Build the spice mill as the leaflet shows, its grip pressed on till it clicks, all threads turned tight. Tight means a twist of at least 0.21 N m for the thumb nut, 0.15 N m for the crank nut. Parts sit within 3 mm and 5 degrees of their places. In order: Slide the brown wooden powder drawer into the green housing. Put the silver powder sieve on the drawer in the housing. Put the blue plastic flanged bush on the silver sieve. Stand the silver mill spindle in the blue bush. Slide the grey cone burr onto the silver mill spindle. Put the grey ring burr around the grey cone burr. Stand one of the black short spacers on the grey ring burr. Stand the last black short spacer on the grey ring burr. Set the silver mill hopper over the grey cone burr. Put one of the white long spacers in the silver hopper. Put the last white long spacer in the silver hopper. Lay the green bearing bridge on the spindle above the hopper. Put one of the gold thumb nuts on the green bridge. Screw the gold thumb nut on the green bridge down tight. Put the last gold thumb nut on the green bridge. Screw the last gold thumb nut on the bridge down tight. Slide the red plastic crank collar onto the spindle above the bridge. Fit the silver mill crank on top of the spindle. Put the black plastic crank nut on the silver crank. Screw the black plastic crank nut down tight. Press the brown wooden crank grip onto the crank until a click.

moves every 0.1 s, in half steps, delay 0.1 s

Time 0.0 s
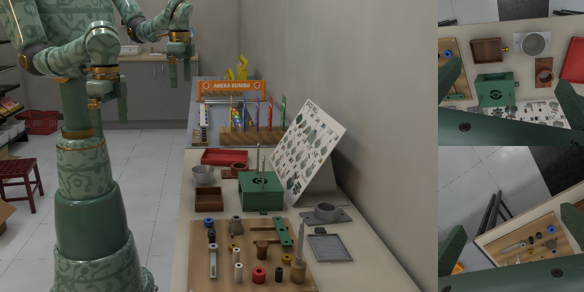C520 R433576483499600501526499596110e375536522 L472560556500600501526499597110e430521612

hold
R504496499499498498500
R517486495498494494500
R541470490496486487500e509496474
R567448487492476479500e515494456
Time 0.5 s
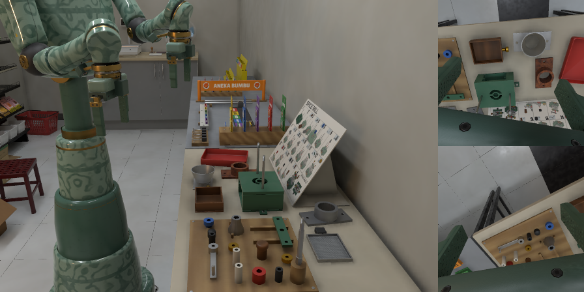C520 R438573482504600499521500598110e376535520 L472560556500600501526499597110e430521612

R588428487488466474500e522488440
R602408492487456468500e526482424
R606392501486446466500e529472411
R602382515482438468500e530460400 L498498501
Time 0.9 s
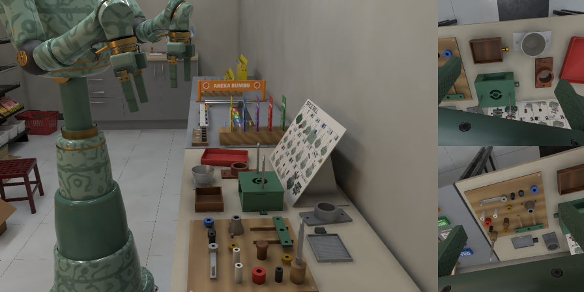C520 R456557480524597495495506600110e380533509 L472560556500600501526499597110e430521612

R589378529481432470500e528448392
R565386540478428475500e522436388
R538402545479426483500e513422386
R511422545481426493500e504410389
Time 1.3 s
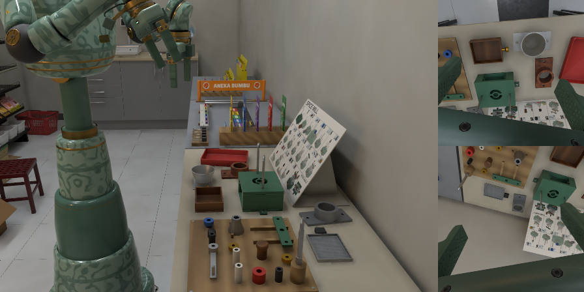C520 R474530488545589500445528579110e387518480 L472560556500600501526499597110e430521612

R483444534482430503500e493400394
R457466523484438511500e481396404
R434484508490448517500e465394414
R417494494496458522500e454396428
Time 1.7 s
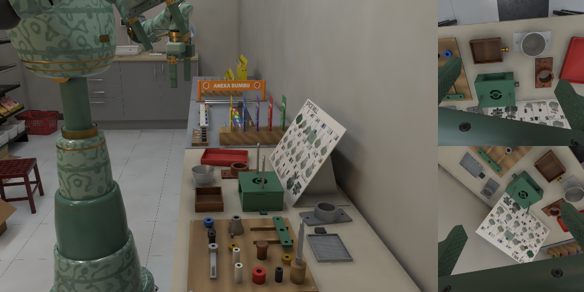C520 R469522493540591507417532546110e386501464 L472560556500600501526499597110e430521612

R408500485501468527500e446400441
R405502479506478527500e444406456
R408500476509486524500e439420468
R413500479510492522500e440434478
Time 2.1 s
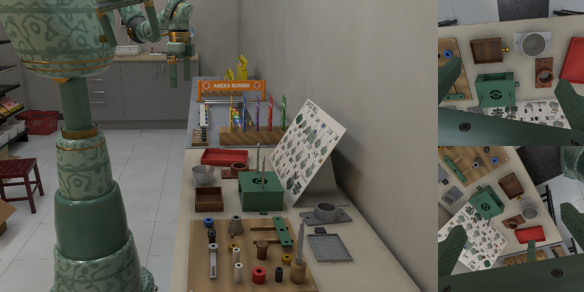C520 R447522488519597515405514526110e371476449 L472560556500600501526499597110e430521612

R423498485512496520500e446446486
R437496491513500515500e454458492
R453496495511502509500e462470496
R470498496506502507500e477482498
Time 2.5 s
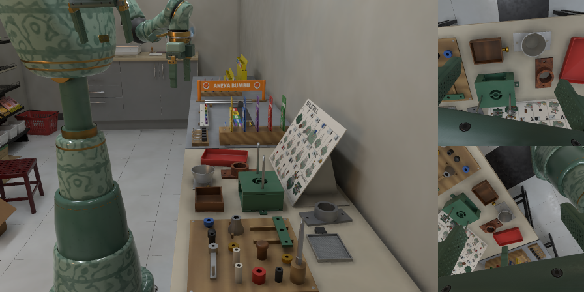C520 R433521485509597524403502526110e360466447 L472560556500600501526499597110e430521612

R485498498504500505500
hold
R501500502500500500500
hold
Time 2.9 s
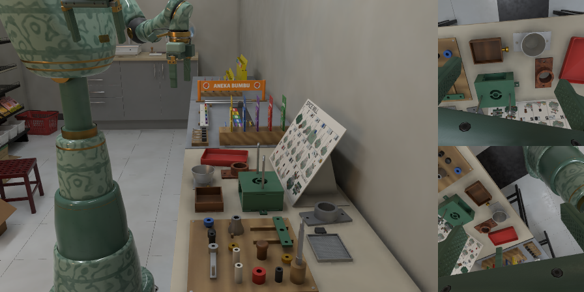C520 R432521485507597525403500526110e359465447 L472560556500600501526499597110e430521612

hold
hold
L501486531498516499500
L503472562495532497500
L504462588493544496500e489530565
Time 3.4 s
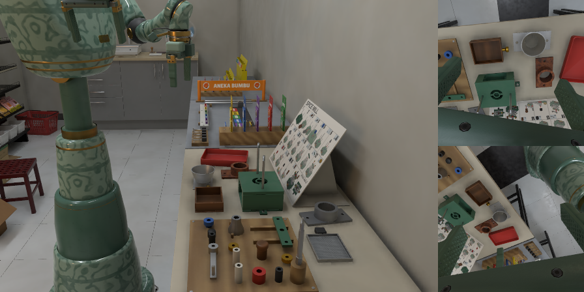C520 R432521485507597525404500526110e359465447 L472559558501600500531499595110e430522614

L505456605491554496500e522518606
L505452611491558496500e559494648
L503452613493558496500e570468665
L503452613493558496500e557450663
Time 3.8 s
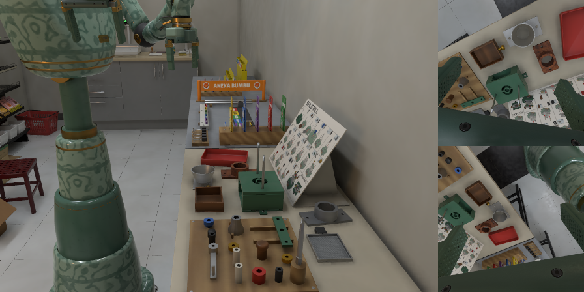C520 R431521485507597525404500526110e359465447 L473549578503600493563504577110e434526636

L501450614491560496500e538440656
L501450614491560496500e519432646
L501450612491558496500e497440628
L503448612491558496500e476452605
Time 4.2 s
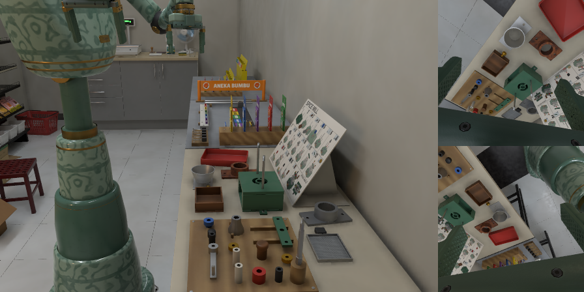C520 R432521485507597525404500526110e359465447 L474537606502599484593504537110e441511676

L503448612491558496500e465460589
L502448610491558496500e460462580
L501452606491556496500
L500460589493546496500e470454563
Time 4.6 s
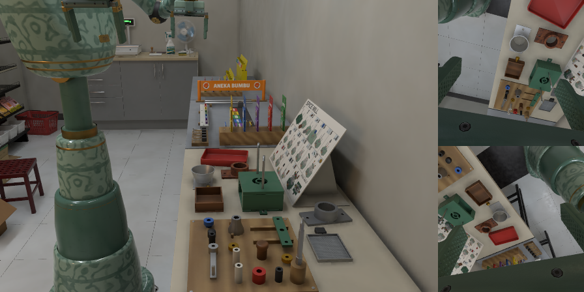C520 R432521485507597525404500526110e359465447 L474528626498598478600502500110e435505689

L500470566495534497500e478460548
L500484535498518499500e488476524
L501494510
hold
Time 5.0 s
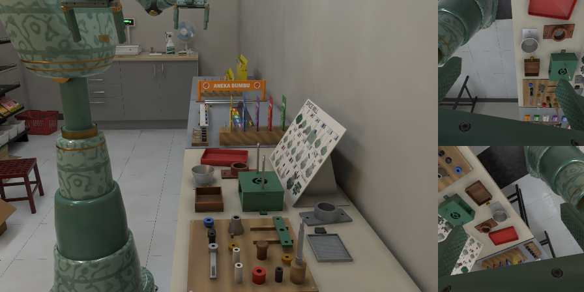C520 R432521485507597525404500526110e359465447 L474521641493597475597500474110e430498699

hold
hold
B502499501
B505496504
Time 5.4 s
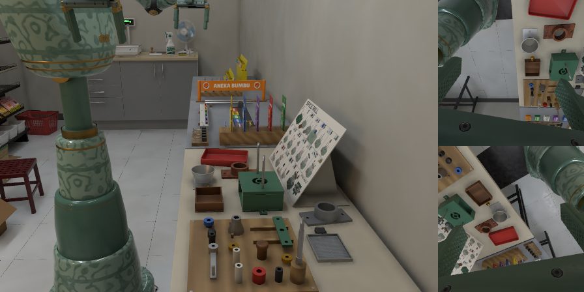C520 R432521485507597525404500526110e359465447 L474521641493597475597500474110e430497699

B509493506
B512491509
B515489511
B519487513
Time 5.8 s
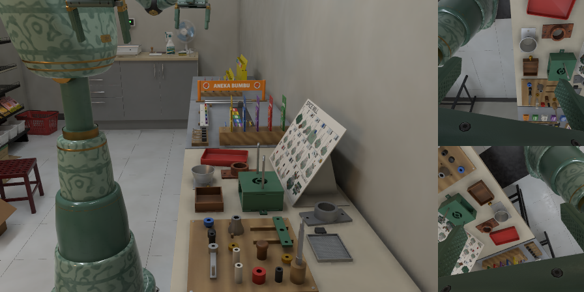C520 R437521482506597525403500524110e367465442 L476521639494597475597500476110e431497696

B522485515
B524483517
B526481519
B528480520
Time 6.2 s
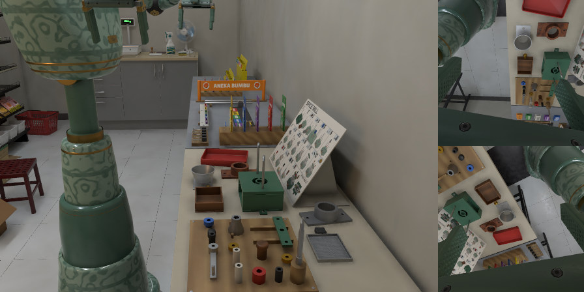C520 R448521477505597525402500520110e378465435 L480521636495597475598500480110e433497691

B530479521
B532477522
B532477523
B532477523
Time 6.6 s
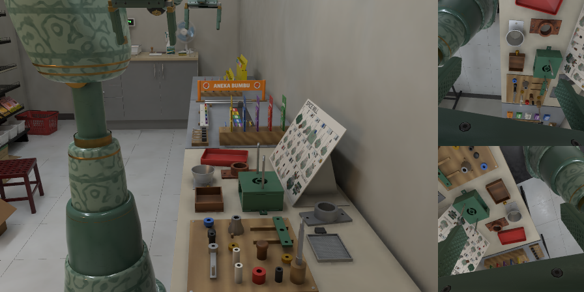C520 R465521470504597525401500514110e398465423 L487521630497597475599500486110e436497682

B533477523
B532478523
B531479522
B530479521
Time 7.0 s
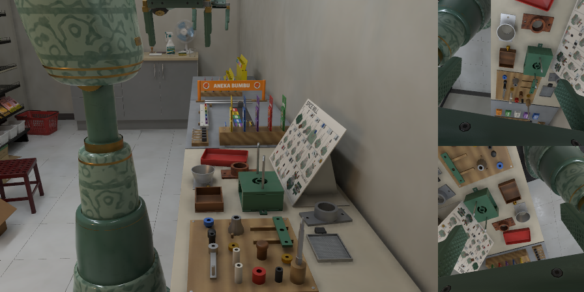C520 R486521463502597526400500506110e426465410 L496521624498597474600500494110e441497671

B528480520
B525481518
B523483516
B521485515
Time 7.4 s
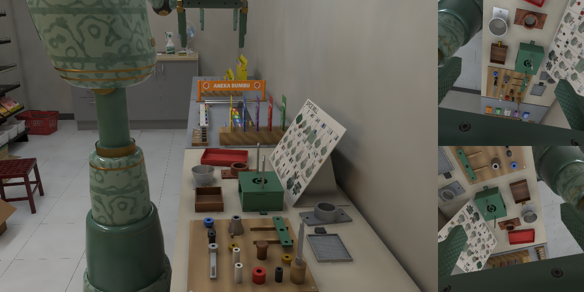C520 R503521458500597526400500500110e445465402 L503521620500597474600500500110e445497664

B518488513
B514490511
B511492508
B508494505
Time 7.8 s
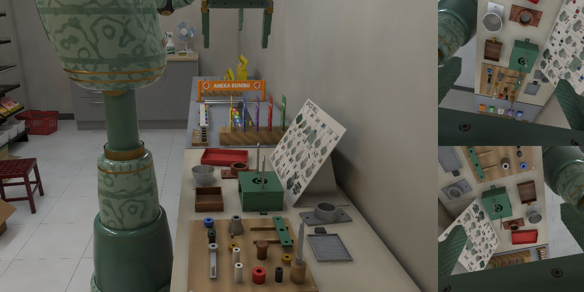C520 R513521456499597526400500496110e456465398 L508521618501597474600500504110e448497660

B504497503
hold
hold
hold
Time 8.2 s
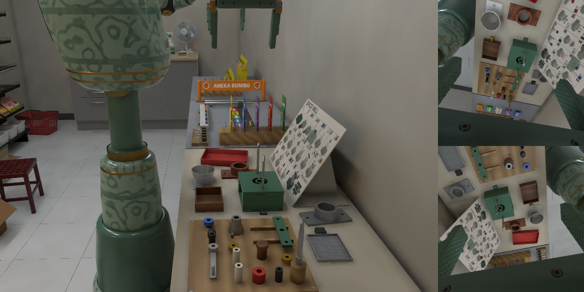C520 R515521456499597526400500496110e458465398 L508521617501597474600500505110e448497659

hold
hold
hold
hold
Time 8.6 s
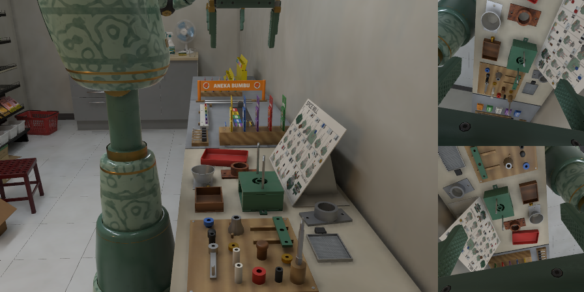C520 R515521456499597526400500496110e458465398 L508521617501597474600500505110e448497659

hold
E500498
E501484
E502463
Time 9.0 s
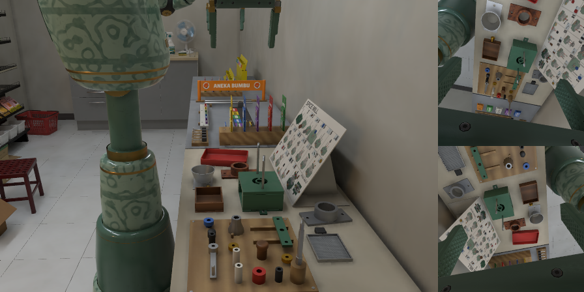C520 R515521456499597526400500496110e458465398 L508521617501597474600500505110e448497659

E503449
E502455
hold
hold
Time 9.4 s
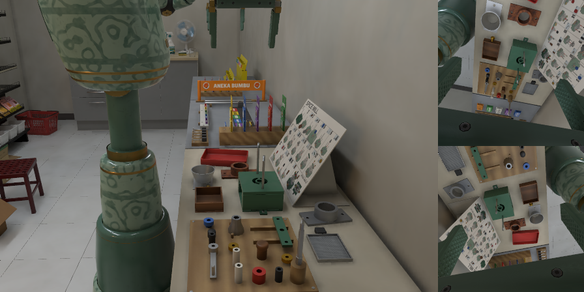C520 R515521456499597526400500496110e458465398 L508521617501597474600500505110e448497659

hold
hold
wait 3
R500502500 L500502500
R500508500e500510500 L500508500e495486514
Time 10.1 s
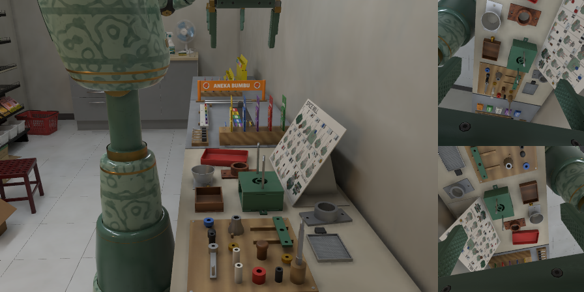C520 R515521456499597526400500496110e458465398 L508521617501597474600500505110e448498659

R498518500e500522500 L500518500e493478524
R498526500e500532500 L500526502e495486524
R500532500e500538500 L500532502e495500520
R500540500e500544500 L498540500e495508516
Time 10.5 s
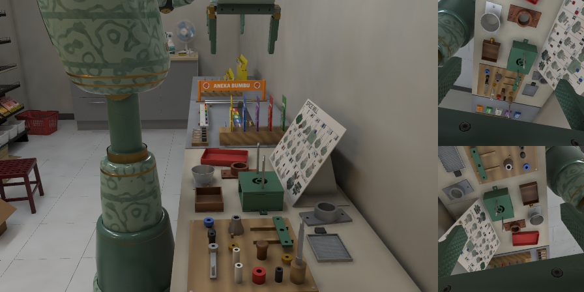C520 R515526456499597526400500496110e458472398 L508526617501597475600500505110e447495664

R500548500e500548500 L500548500e493514512
R500550500e500544500 L500550500e494518510
R500544500e500540500 L500542500e498522508
R498542500e500542500 L498542500e498524506
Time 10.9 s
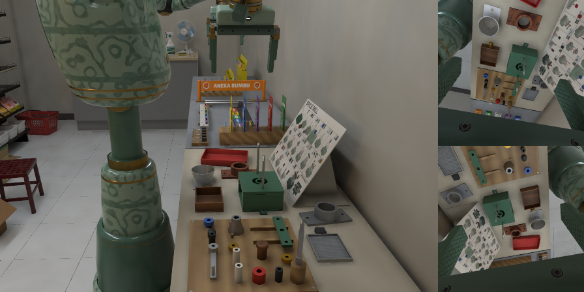C520 R515537456499597526400500496110e458481398 L508536617501597474600500504110e446499666

R498538500e500542500 L500538500e498524506
R500536500e500538500 L500536500e500524504
R500534500e500536500 L500534500e500524504
R500536500e500536500 L498534500e500526504
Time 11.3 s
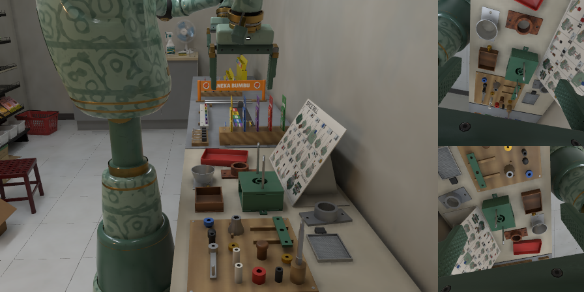C520 R515545456499597526400500496110e458490398 L508545617501597474600500504110e446504667

R498536500e500538500 L498536500e500530504
R498538500e500542500 L500540500e500532504
R500540500e500542500 L500540500e500530504
R500540500e502540500 L500538500e500530504
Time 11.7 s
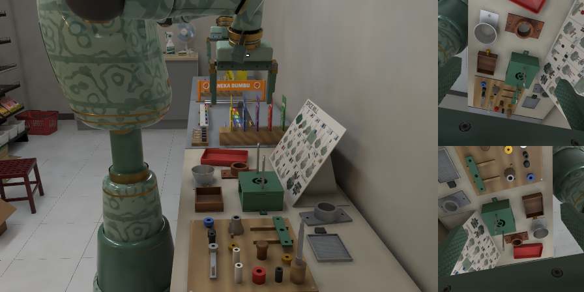C520 R515553456499597526400500496110e458499398 L508553617501597474600500504110e446511668

R500540500e500542500 L500540500e500532504
R500542500e500544500 L500542500e500534502
R500538500e500538500 L500536500e500530502
R500534500e500534500 L498534500e500528502
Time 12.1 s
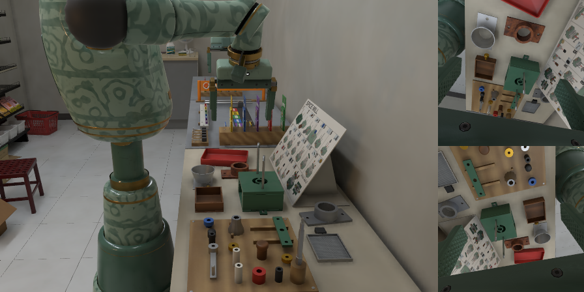C520 R515561456499597526400500496110e458506398 L508561617501597474600500504110e446516668

R498534500e500534500 L498534500e500528504
R498538500e500538500 L500538500e500532504
R500536500e502540500 L500536500e502532502
R500540500e502540500 L500540500e500532502
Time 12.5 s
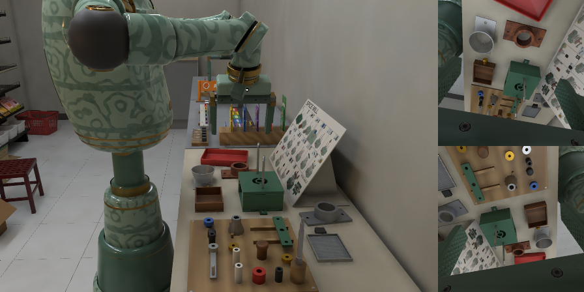C520 R515569456499597526400500496110e458514398 L508569617501597474600500504110e446523669

R500538500e502536500 L500538500e500530502
R500534500e502534500 L500534500e500528502
R498532500e502532498 L500532500e500526504
R498538500e502536498 L498538500e500530504
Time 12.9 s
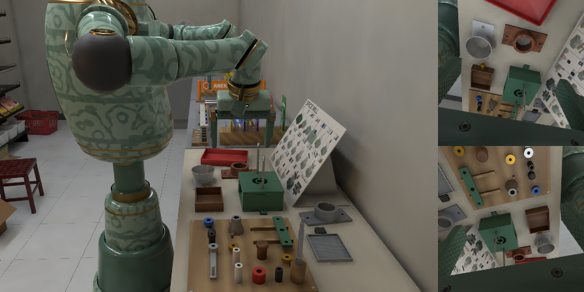C520 R515578456499597526400500496110e458522398 L508577617501597474600500504110e446529669

R500540500e502542498 L498542500e500534504
R500538500e502544498 L500538500e502532504
R498530500e500540498 L500530500e502530504
R498522500e500528498 L500520500e500522502
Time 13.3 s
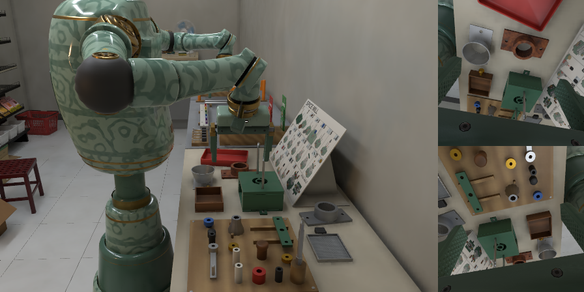C520 R515587456499597526400500496110e458533397 L508587617501597474600500504110e447538670

R500512500e500516500 L498512500e500510502
hold
hold
hold
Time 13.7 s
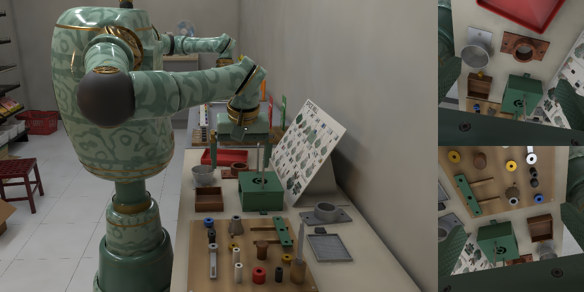C520 R515589456499597526400500496110e458535397 L508589617501597474600500504110e447539670

hold
L501512478504490500500
L500524452508478502500
L499534428510470504500
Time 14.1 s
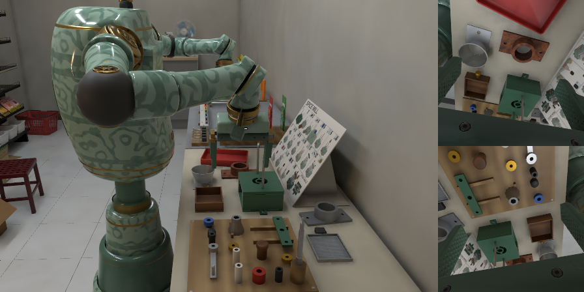C520 R515589456499597526400500496110e458535397 L508592612502597477599501512110e450543669

L498540414512466507500
L498544408514464507500
L498544408514462507500
L496544408514460507500
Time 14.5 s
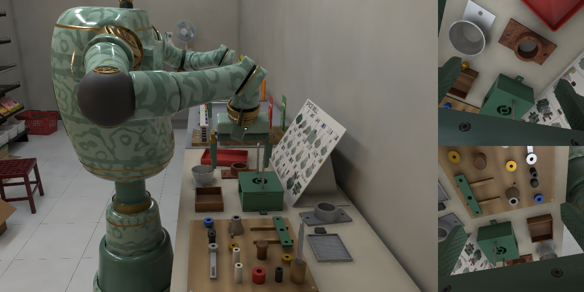C520 R515589456499597526400500496110e458535397 L508600595503599486594502535110e462555662

L496544408514460505500
L496542410514462505500e576544417
L498538416512464505500e566536417
L497532432510470504500e551524430
